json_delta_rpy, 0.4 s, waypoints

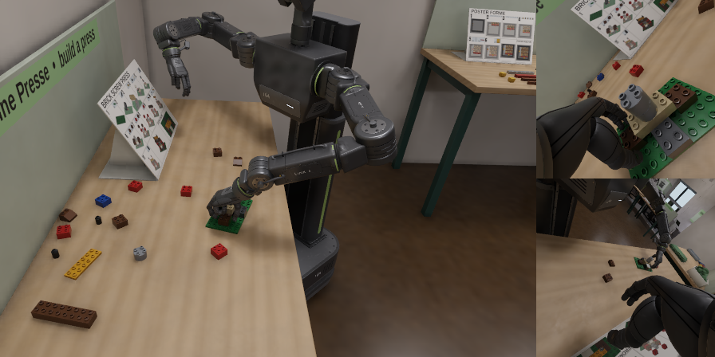R 299 -332 194, -1 -7 -100, 16 99 -7, 48, tips 13 10 105, 20 71 105, 5 70 105, -9 34 55, -18 33 50. L 502 182 30, 1 0 -100, -52 85 0, 42, tips 12 -12 104, 20 -66 105, 4 -66 105, -8 -35 50, -18 -33 46. Base. Camera 1035 836 737, -60 -57 -56, -72 69 8

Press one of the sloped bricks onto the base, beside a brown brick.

{"right": {"position": {"x": -10.6, "y": 103.0, "z": -36.3}, "rotation": {"roll": -1.9, "pitch": 0.4, "yaw": 31.5}, "grip": 0.54, "thumb": {"thumb_x": 0.0, "thumb_y": 0.8, "thumb_z": -0.3}, "index": {"index_x": 0.0, "index_y": -3.3, "index_z": -0.2}, "middle": {"middle_x": 0.0, "middle_y": -2.9, "middle_z": -0.5}, "ring": {"ring_x": 1.0, "ring_y": 0.0, "ring_z": 0.0}, "little": {"little_x": 0.0, "little_y": -1.0, "little_z": 0.0}}, "left": {"position": {"x": -34.6, "y": 46.9, "z": 58.4}, "rotation": {"roll": 0.1, "pitch": -0.1, "yaw": 4.6}, "grip": 0.50, "thumb": {"thumb_x": 0.0, "thumb_y": -1.4, "thumb_z": -0.1}, "index": {"index_x": 0.0, "index_y": -0.8, "index_z": 0.0}, "middle": {"middle_x": 1.0, "middle_y": 0.6, "middle_z": 0.0}, "ring": {"ring_x": 0.0, "ring_y": 0.7, "ring_z": 5.4}, "little": {"little_x": 0.1, "little_y": 0.2, "little_z": 1.2}}}
